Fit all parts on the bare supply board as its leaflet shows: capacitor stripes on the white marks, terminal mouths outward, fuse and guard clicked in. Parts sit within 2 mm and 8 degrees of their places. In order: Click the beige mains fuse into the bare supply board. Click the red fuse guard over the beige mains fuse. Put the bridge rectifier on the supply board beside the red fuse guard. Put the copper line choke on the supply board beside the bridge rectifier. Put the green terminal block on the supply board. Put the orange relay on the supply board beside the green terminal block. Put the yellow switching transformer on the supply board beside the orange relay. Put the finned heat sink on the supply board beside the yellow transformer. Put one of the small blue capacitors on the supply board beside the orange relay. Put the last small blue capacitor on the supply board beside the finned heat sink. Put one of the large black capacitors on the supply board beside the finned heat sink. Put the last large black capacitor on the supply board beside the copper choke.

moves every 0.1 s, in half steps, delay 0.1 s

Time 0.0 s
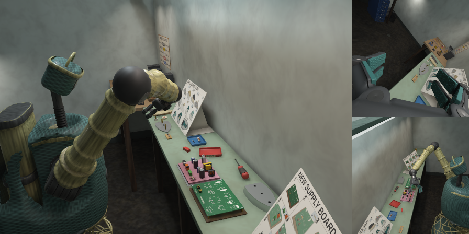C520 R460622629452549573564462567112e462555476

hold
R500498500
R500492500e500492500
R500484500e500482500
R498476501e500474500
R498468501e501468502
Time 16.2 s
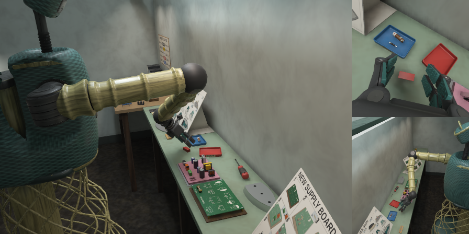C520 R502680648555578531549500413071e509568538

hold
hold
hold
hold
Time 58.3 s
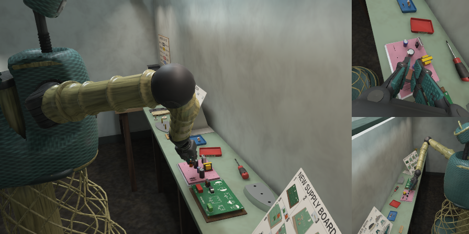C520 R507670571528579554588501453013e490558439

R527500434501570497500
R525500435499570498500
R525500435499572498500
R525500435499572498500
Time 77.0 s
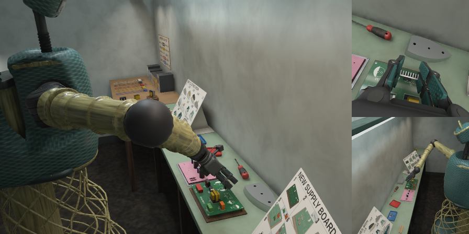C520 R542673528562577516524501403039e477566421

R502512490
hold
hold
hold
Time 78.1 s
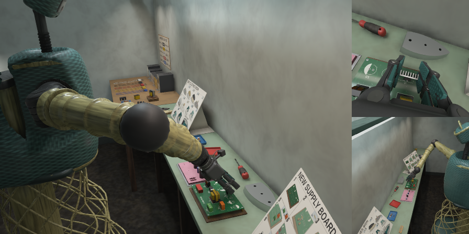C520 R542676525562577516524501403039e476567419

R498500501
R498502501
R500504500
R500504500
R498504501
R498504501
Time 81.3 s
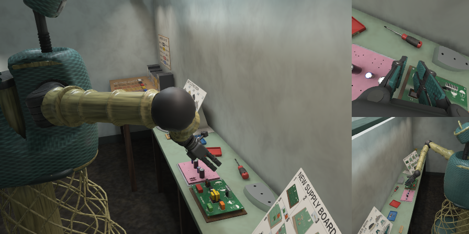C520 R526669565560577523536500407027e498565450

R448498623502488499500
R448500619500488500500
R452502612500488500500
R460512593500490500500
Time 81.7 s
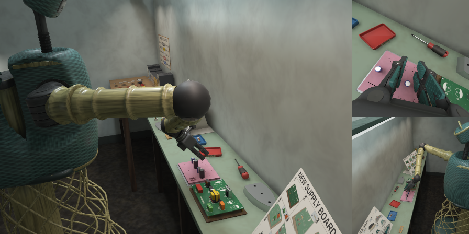C520 R515669591558576528544500410027e508568475

R469522572502492499500
R481528546
R491530522
R497518508
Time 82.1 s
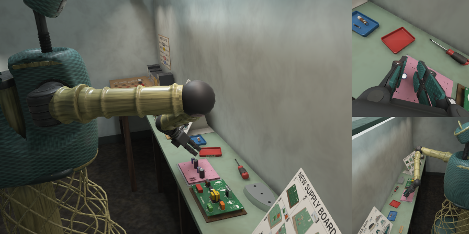C520 R509674605557576531548500412027e511574487

hold
hold
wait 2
R499500498
hold
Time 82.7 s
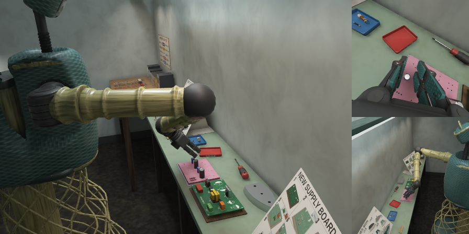C520 R509675605557576531548500412027e511575487

hold
hold
R500512500
R498522501501498502500
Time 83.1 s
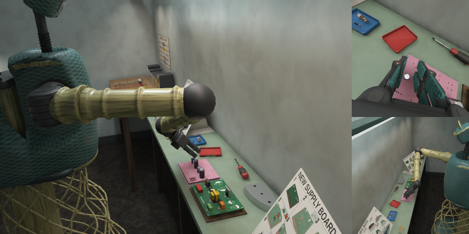C520 R509675605557576531548500412027e511575487

R498528501
R501528502500500500500
R501524502
R498514501
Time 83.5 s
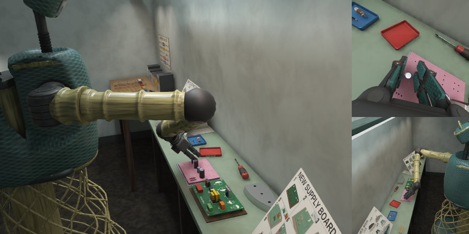C520 R509682605556576532548501412027e511580488

R498506501
R500504500
R500502500
hold
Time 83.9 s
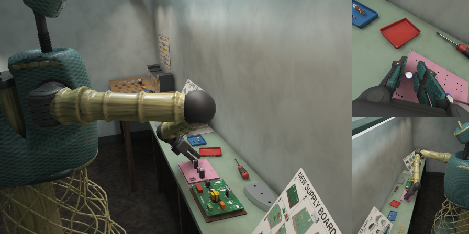C520 R509683605556576532548501412027e511580488

R500498500500500500473
hold
hold
hold
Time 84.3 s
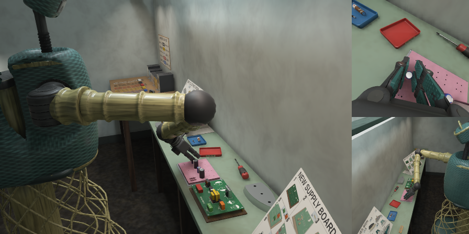C520 R509683605556576532548501412016e511580488

hold
hold
R500484500
R499468498
R503450489500506500500
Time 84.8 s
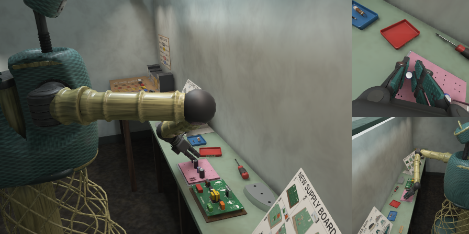C520 R509680605556576532548501413016e511578487

R508442476500512500500
R517446458498520501500
R524458441498526501500
R531474421500536500500
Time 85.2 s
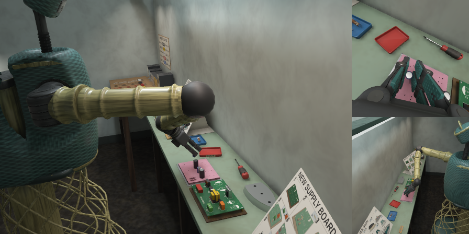C520 R512669596560577524536501407016e509570480

R536492403499544498500
R540500390497550499500
R542502384498552501500
R544502383500554500500
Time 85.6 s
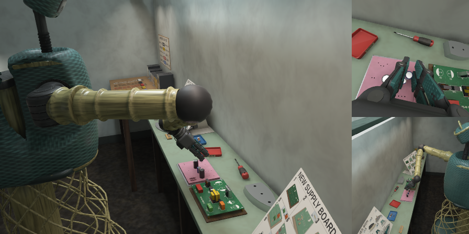C520 R521667573564577502502501400016e505571466

R543502382497554499500
R543502382497554499500
R543500382497554499500
R541500382498554501500
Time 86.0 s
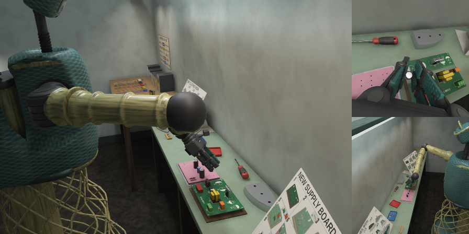C520 R530667547560577477463501407016e499572452

R541500382498554501500
R541502382497554499500
R541502387499552498500
R537504398499548498500
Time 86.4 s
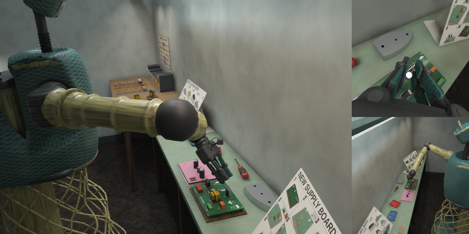C520 R539668522546577456430501429016e492573440

R530508410498540501500e478516466
R524526429498532501500e485520476
R518542448499524498500e495524489
R511542469499514498500
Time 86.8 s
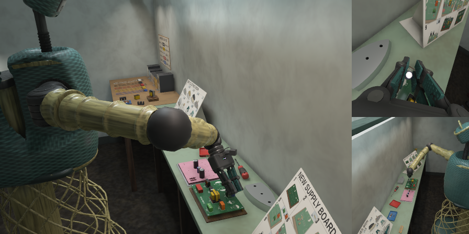C520 R544673506533577445414501449016e489577435

R506534486500506500500
R500516496500502500500
R498506501
hold
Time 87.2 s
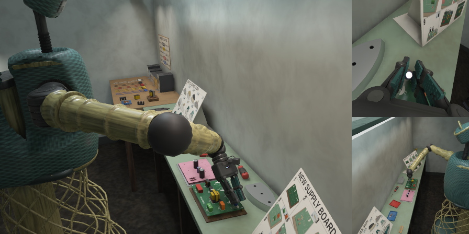C520 R545677504531577444413501451016e489579435

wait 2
R500500500
R498504501
R498508501
hold
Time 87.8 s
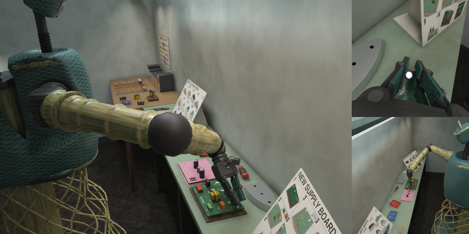C520 R545678504531577444413500451016e490580436

R501504502
R501506502
R498506501
R498506501
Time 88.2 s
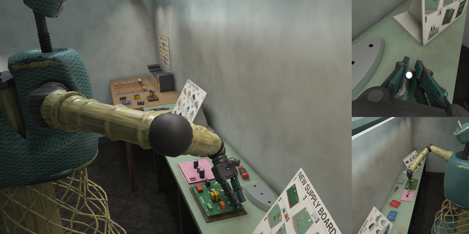C520 R545680504531577444413500451016e490580436

hold
R500502500
hold
hold
R500500500
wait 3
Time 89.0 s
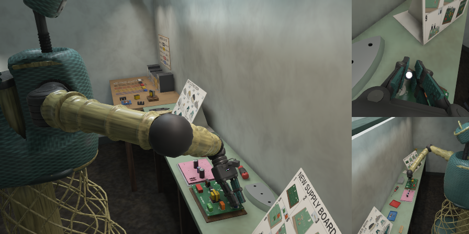C520 R545680504531577444413501451016e490580436

R500500500500500500510
R500500500500500500507
hold
hold
R499498503
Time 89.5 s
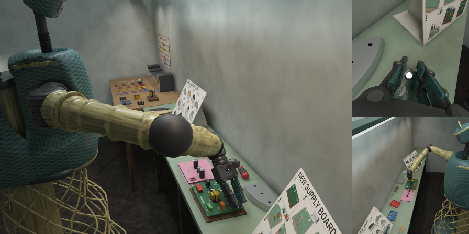C520 R545680504531577444413501451023e490580436

hold
hold
hold
R500484500
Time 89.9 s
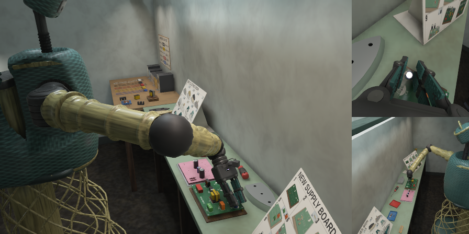C520 R545680504531577444413501451023e490580436

R498468501
R496452506500498500500
R494446514500494500500
R488454533500484500500
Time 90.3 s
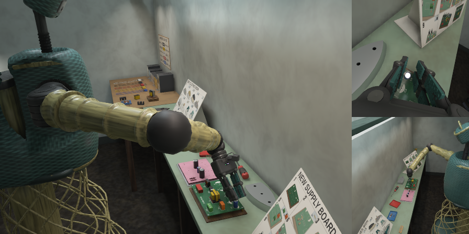C520 R544671505533577445414501449023e489576434

R479468556498474501503
R468484582498460501500
R461494603500450500500
R456500612501446502500e525496541
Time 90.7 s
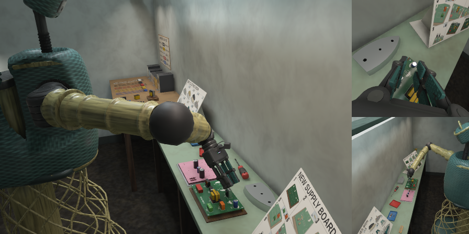C520 R538667522547577456432500427026e492572440

R455500618501444502500e526498543
R453500619501442502500e526498547
R453500619503442501500
R453500619503442501500
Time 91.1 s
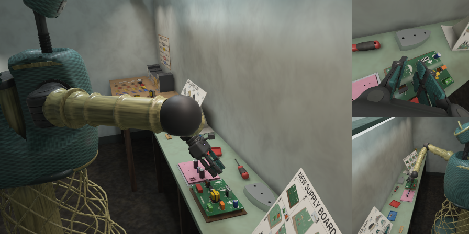C520 R528667548560577480468500405026e498571450

R453500619500442500500
R456502612500444500500
R461506603501448502500
R468520582503458501500
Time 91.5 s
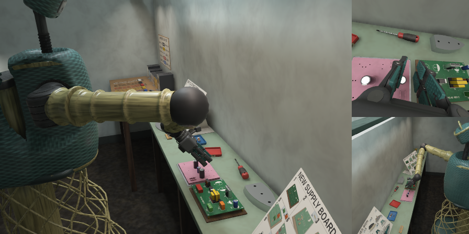C520 R519667572563577505509499400026e504570463

R477534557503470501500
R487538531501484502500
R496534513501494502500
R498520505
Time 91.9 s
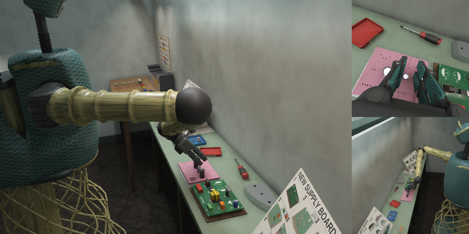C520 R515675580561578514523500403026e506574469

hold
hold
hold
R500514500500498500500
R500528500
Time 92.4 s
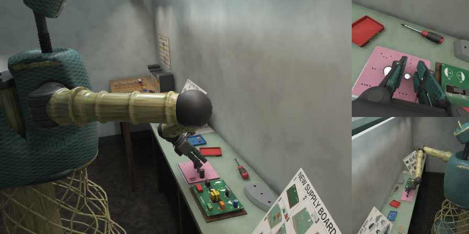C520 R515675581561578515523500403026e506575469

R500526500
R500514500
R500506500
R500504500
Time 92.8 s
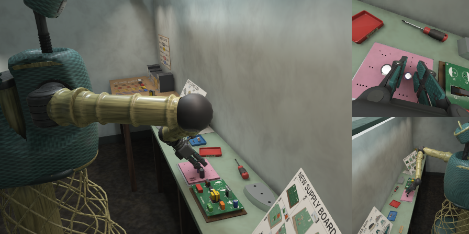C520 R515680581561578515524500403026e506578470

hold
hold
R498500501500500500473
hold
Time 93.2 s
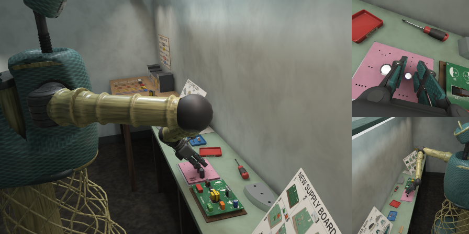C520 R516681580561578515524500403026e506578470

hold
hold
hold
hold
R500482500
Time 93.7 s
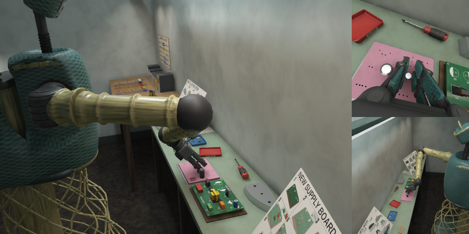C520 R515681581561578515524500403016e506578470

R503464496500502500500
R506446486500510500500
R512436471500520500500
R521440453500532500500
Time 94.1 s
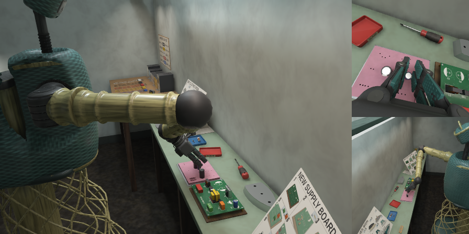C520 R516672578562578513519501402016e505572466

R529452434500546500500
R537472414499558498500
R542490402497566499500
R542500398498568501500
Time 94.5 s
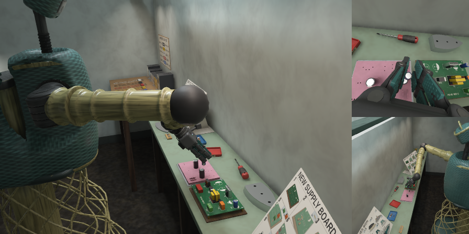C520 R523664562562578490483501401016e502570458

R542500398498568501500
R541500396497570499500
R542500398497570499500e485520467
R540502399498568501500
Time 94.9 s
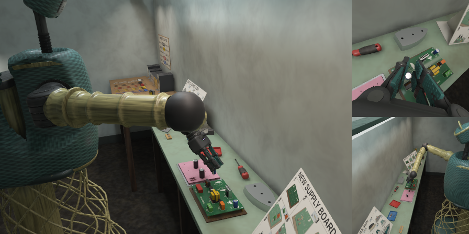C520 R532663540549578461437501422016e498573450

R538502399500568500500
R535504410499562498500
R531512424497552499500
R523530443497538499500
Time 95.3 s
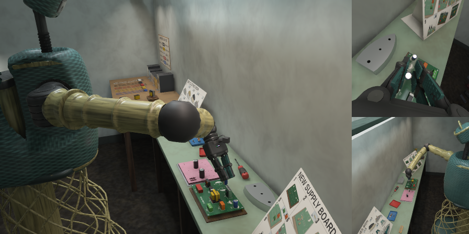C520 R540664519525578443408500460016e495576444

R515546463500524500500
R507548483500512500500
R502538495
R500520500
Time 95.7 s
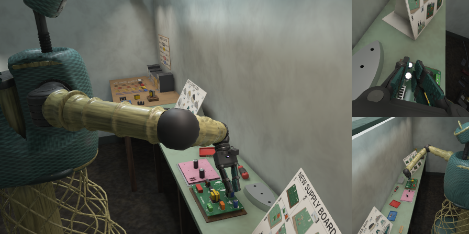C520 R543674512515578439403500476016e495580444

hold
hold
hold
hold
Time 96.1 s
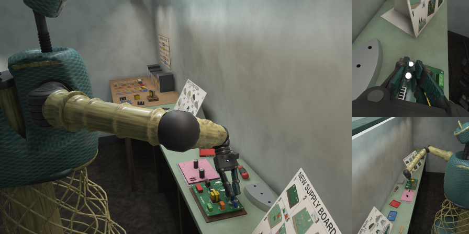C520 R543675512515578440403500476016e495581444

R499502503
R497504504
R498506501499500498500e498510496
R498506501
R498506501
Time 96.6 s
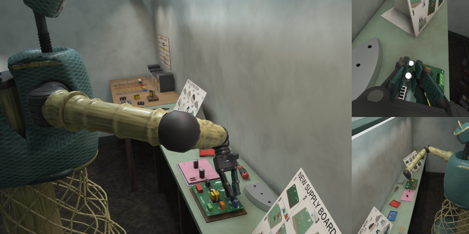C520 R543677512516578439403501476016e495583444

R501504502
R500506500
R498506501
R498506501
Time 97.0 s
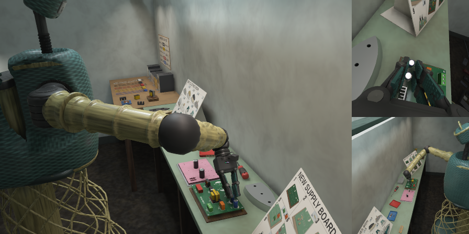C520 R543678512516578439403501476016e495583444

hold
R500500500
hold
hold
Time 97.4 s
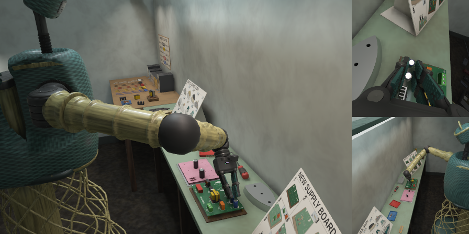C520 R543678512516578439403501476016e495583444

hold
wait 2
R500500500500500500510
R500500500500500500507
hold
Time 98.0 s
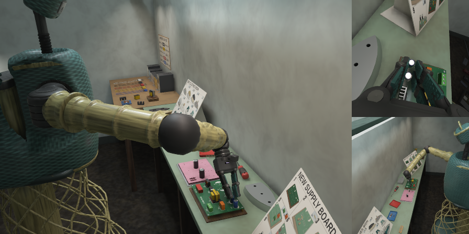C520 R543678512516578439403501476025e495583444

hold
hold
hold
R499482503
R497464504
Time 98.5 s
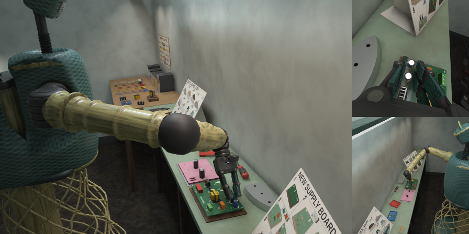C520 R543677512516578439403501476023e495582444

R496450513500494500500
R490450528500488500500
R481464555500476500500
R470484578500464500511
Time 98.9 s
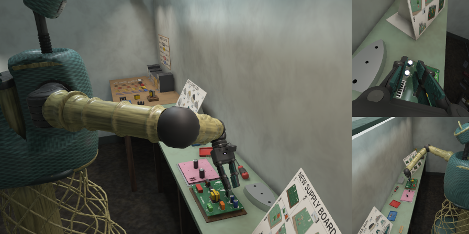C520 R540667518522578442406501466023e496577445

R463496602500452500500e526498550
R456498619500446500500
R452500626498442501500
R451500628500440500500
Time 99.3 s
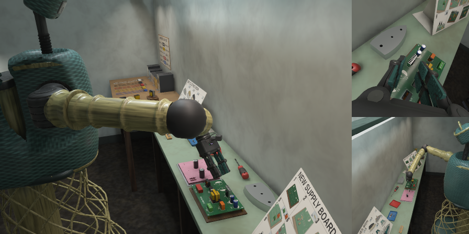C520 R531667543543578454427501432034e502576459

R450500627500440500500
R452500626501442502500
R452500626501442502500e522496574
R453502623502442499500
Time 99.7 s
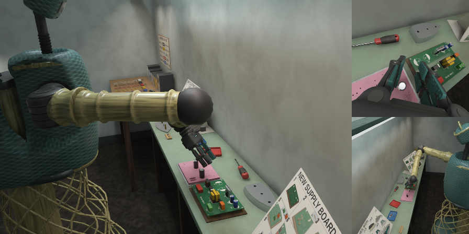C520 R521667571559578477463500407034e508574476

R456510608502448499500
R464520588501458502500
R477526561501472502500
R487528536501482502500
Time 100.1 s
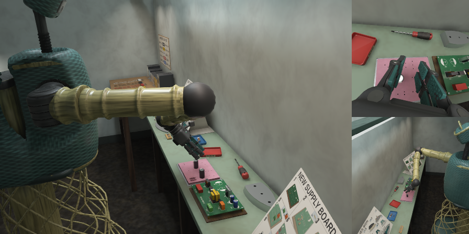C520 R513670590563577496494500400034e511574489

R495518516
R500506504502498499500
R500500500
hold
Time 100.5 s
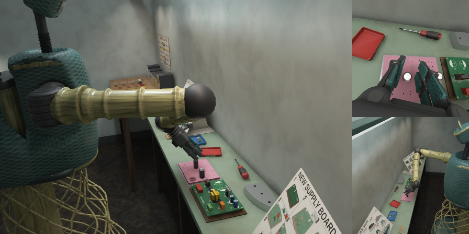C520 R512672592563577499497500400034e511576491

R500502500
R500512500
R500526500
R500536500
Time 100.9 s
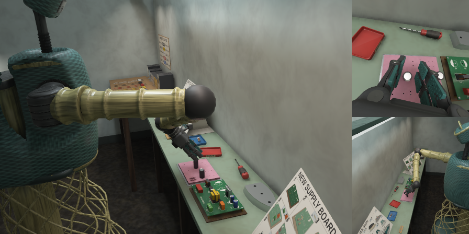C520 R512675592563577499497501400034e511578491

R498538501
R498526501
R500514500
R500508500
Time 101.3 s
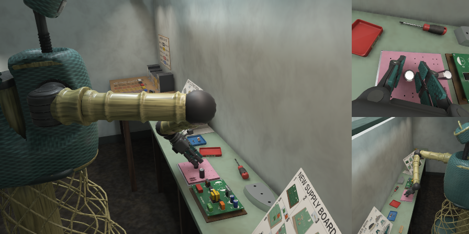C520 R512681592563577499497501400034e511582492

hold
R498502501
R498500501500500500478
hold
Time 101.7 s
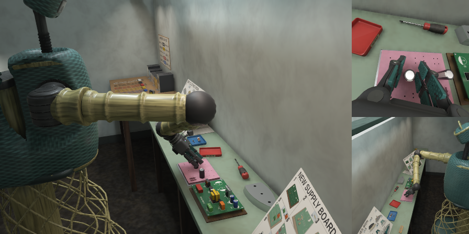C520 R512682592563577499497501400033e511582492

hold
R500500500
hold
hold
R500484500
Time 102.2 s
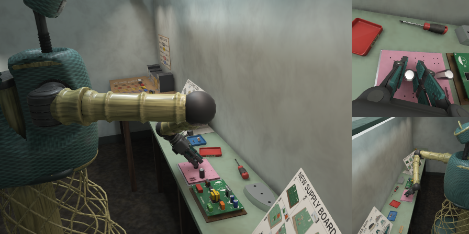C520 R512682592563577499497501400023e511582492

R501468497500498500500
R504452491500492500500
R509446482500484500500
R517452467500472500500
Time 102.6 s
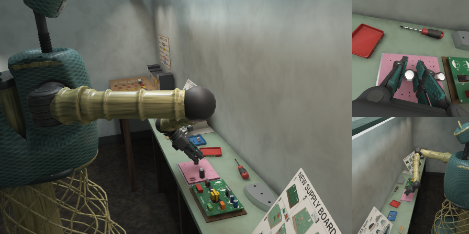C520 R513673590563577503504501400023e511575486

R524466454500460500500
R530482440501448502500
R532494430501440502500
R532500427500436500500
